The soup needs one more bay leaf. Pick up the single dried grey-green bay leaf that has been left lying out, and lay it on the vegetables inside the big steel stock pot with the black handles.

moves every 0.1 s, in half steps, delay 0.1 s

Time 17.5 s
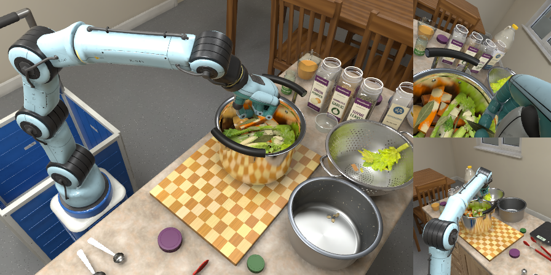C549 R533666406499600500596501529000t521545628i522563629m508553577r488550568l474548562e402626421

R508514509
hold
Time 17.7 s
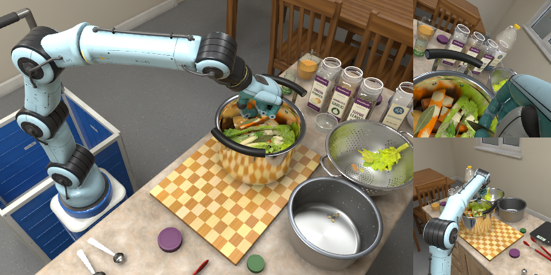C549 R535668408499600500596501529000t521545628i522563629m508553577r488550568l474548562e403626421

hold
R500500500
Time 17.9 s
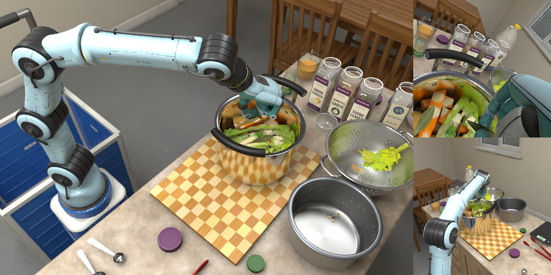C549 R535669408500600500596500529000t521545628i522563629m508553577r488550568l474548562e403626421

hold
hold
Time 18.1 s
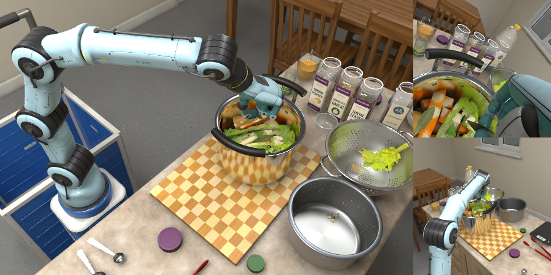C549 R535669408500600500596500529000t521545628i522563629m508553577r488550568l474548562e403626421

hold
hold
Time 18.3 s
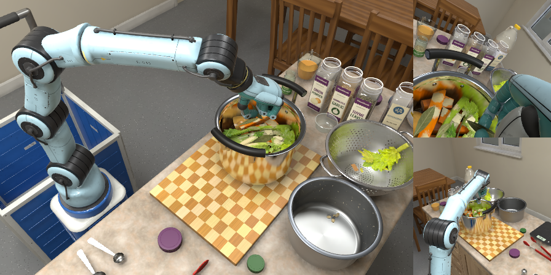C549 R535669408500600500596500529000t521545628i522563629m508553577r488550568l474548562e403626421

hold
hold
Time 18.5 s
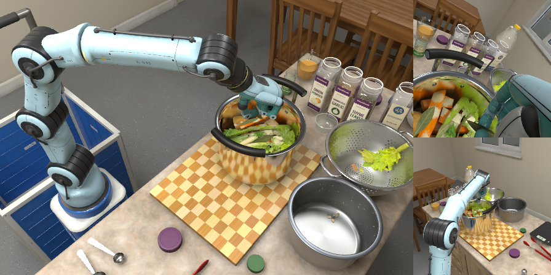C549 R535669408500600500596500529000t521545628i522563629m508553577r488550568l474548562e403626421

R497512501
R497528501
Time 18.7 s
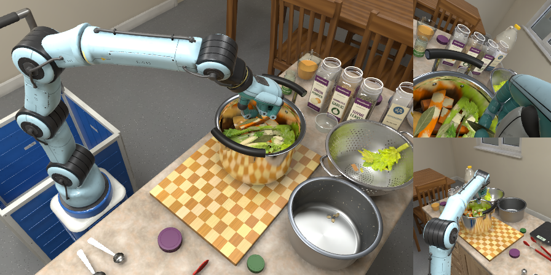C549 R535669408500600500596500529000t521545628i522563629m508553577r488550568l474548562e403626421

R497548503
R496564505
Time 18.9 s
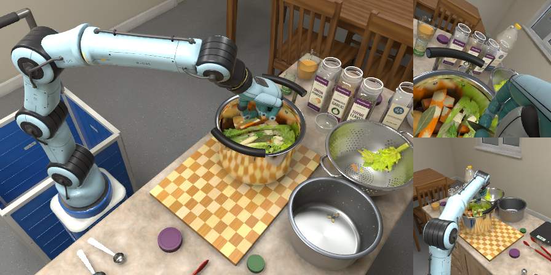C549 R535671408500600500596500529000t521545628i522563629m508553577r488550568l474548562e402626421

R496578505
R496586505
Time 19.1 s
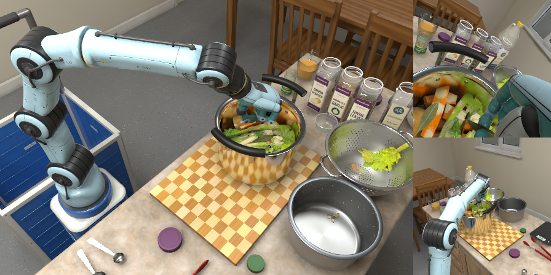C549 R534677409500600500596500529000t521545628i522563629m508553577r488550568l474548562e401626421

R497582503
R499574502
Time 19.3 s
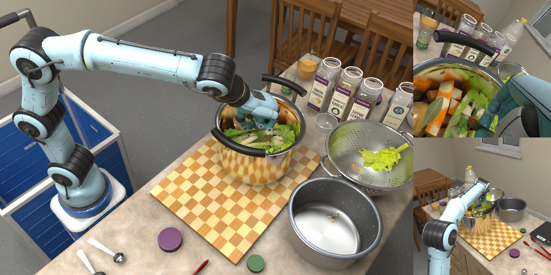C549 R534685409500600500596500529000t521545628i522563629m508553577r488550568l474548562e401627421

R500556500t501504498i500498500r500501500l500501500
R500542500
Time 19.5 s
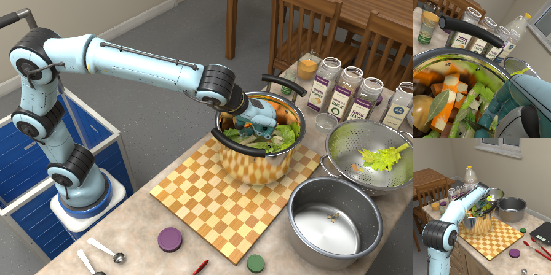C549 R534691409500600500596500529000t521545628i522563629m508553577r488550568l474549562e401627421

R498524499
hold
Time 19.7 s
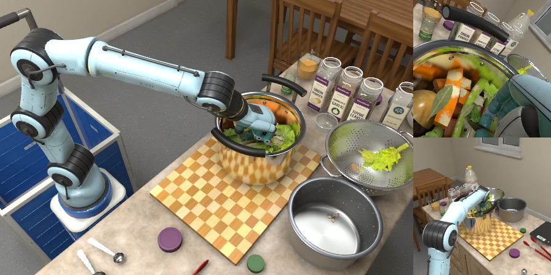C549 R534694409500600500596500529000t521545628i522563630m508553577r488550568l474549562e401628421

hold
hold
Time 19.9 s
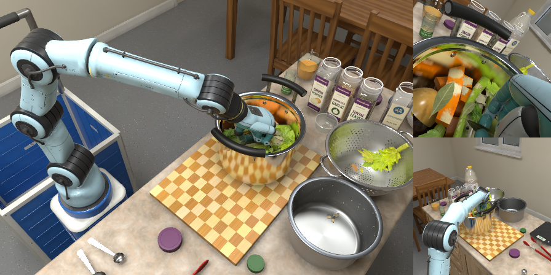C549 R534695409500600500596500529000t521545628i522563630m508553577r488550568l474549562e401628421

hold
Rt500503498
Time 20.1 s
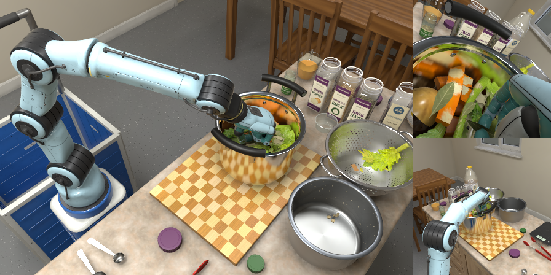C549 R534695409500600500596500529000t521545628i522563630m508553577r488550568l474549562e401628421

Rt500501500i500499500
Rt500499500i500501500
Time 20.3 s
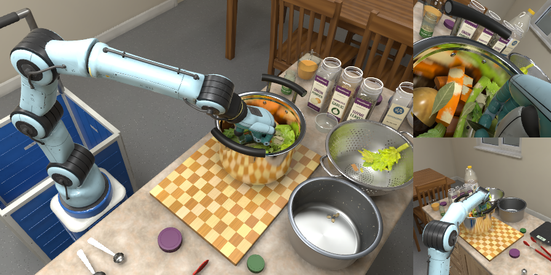C549 R534695409500600500596500529000t521545628i522563630m508553577r488550568l474549562e401628421

hold
Rt500499500i500501500
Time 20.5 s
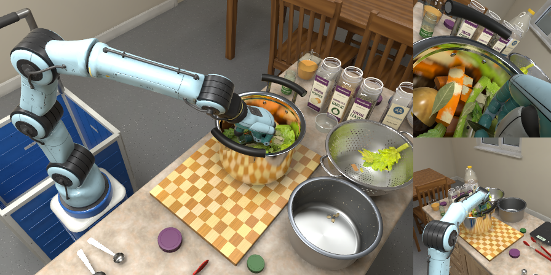C549 R534695409500600500596500529000t521544628i522564630m508553577r488550568l474549562e401628421

Rt500499500i500501500
Rt500496500i499504500
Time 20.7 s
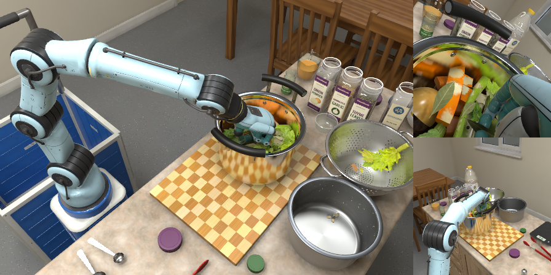C549 R534695409500600500596500529000t521544628i522564630m508553577r488550568l474549562e401628421

Rt500493500i499510500m500499503r500499502l501498502
Rt500490501i499511499m500499506r500500504l501498504
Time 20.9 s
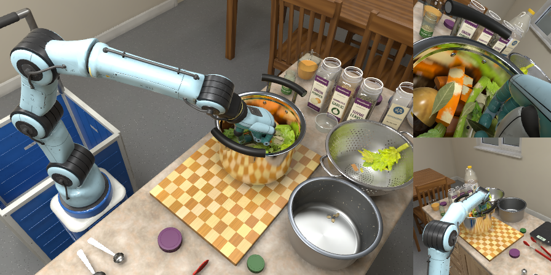C549 R534695409500600500596500529003t521540628i522569630m508553577r488550569l474549562e401628421

Rt500489502i499511500m500499507r500499505l500500504
Rt499493500i499508500m499500507l500499504
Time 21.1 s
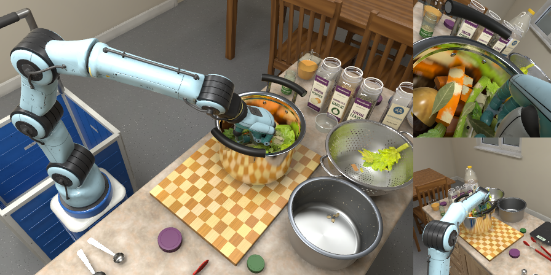C549 R534695409500600500596500529011t521535629i521575629m508552581r488550571l474548565e401628421

Rm499500505r500500502l500500503
Rt500500499m500500504r500500502
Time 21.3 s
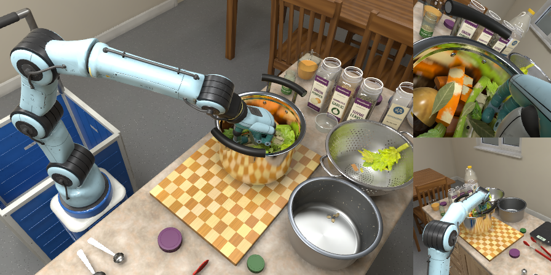C549 R534695409500600500596500529018t520530629i521580630m507552585r488549574l474547567e401628421

Rr500500502l501500502
R499496502t500498500i500502500m500500501r500500502
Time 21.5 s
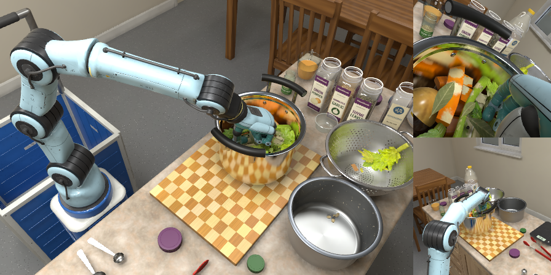C549 R534695409500600500596500529018t520530628i520581630m507552588r488549575l474548568e401628421

R499484502t499495500i499505500r500500502
R500466500t498492502i498508502l500499501
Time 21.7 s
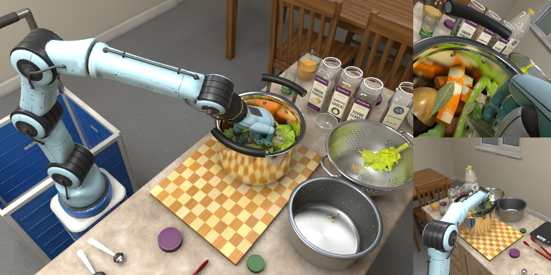C549 R534695409500600500596500529020t520529628i520582630m507552588r488549576l475547569e401628421

R500442500t497490507i498510507r500499502l500499501
R500422500t497489513i499508511
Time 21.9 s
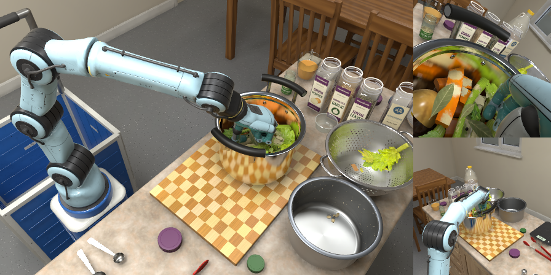C549 R534692409500600500596500529028t519524630i519588631m507552588r488549577l474547570e401627421

R500400500t499489515i499511516l501500501
R500388500t501491511i500511512
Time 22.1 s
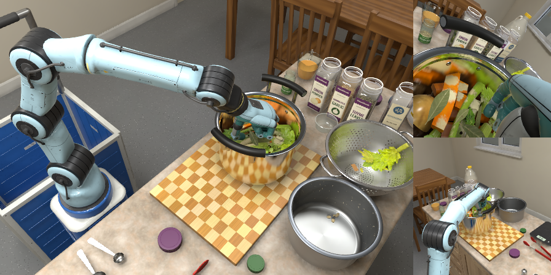C549 R534685409500600500596500529039t517517639i518594640m507552588r488548578l474546570e400627422

R496380499t503491506
R491380497t503489502i500509501
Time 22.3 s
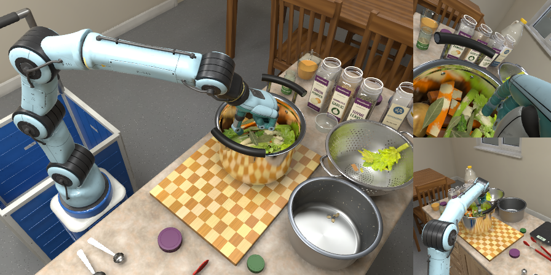C549 R534675409500600500596500529049t518510646i518603649m507552588r488548578l475546571e401626421

R472386490t501489501i500511500
R452398486t500489500i500512500
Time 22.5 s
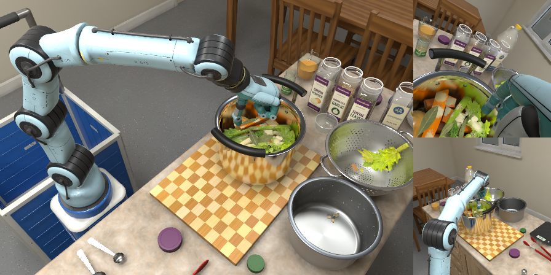C549 R533664409500600500596500529058t520504648i518608649m507552588r488548578l475546571e401625421

R434422482t498489500i500510500
R429444480t498489499i500509499
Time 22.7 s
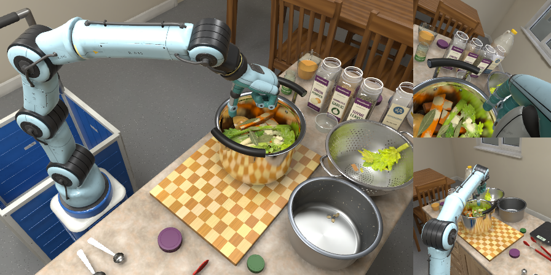C549 R529656408500600500596500529070t519497648i518617649m507552588r488548578l475546571e398624422

R435468480i500506499
R448480485
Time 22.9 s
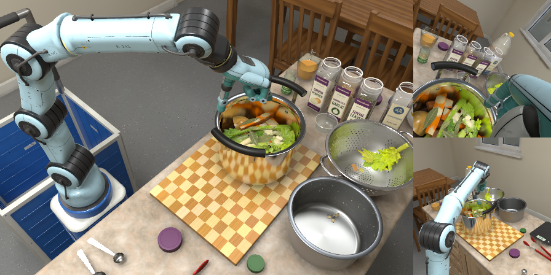C549 R521651405500600500596500529082t518488647i518623648m507552588r488548578l475546571e393624423

R469492492
hold
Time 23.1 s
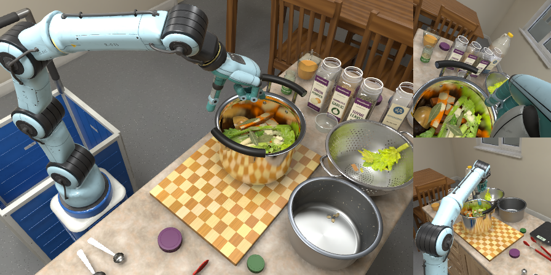C549 R518650404500600500596500529082t517488647i518622648m507552588r488548578l475546571e390624423

hold
hold
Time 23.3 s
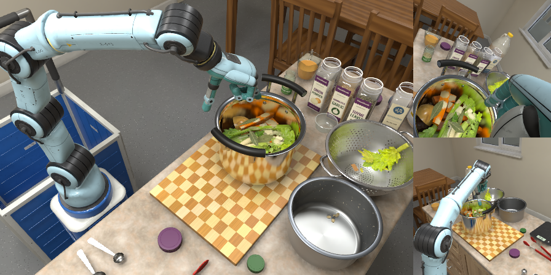C549 R517650404500600500596500529082t517488647i518622648m507552588r488548578l475546571e390624423

hold
hold
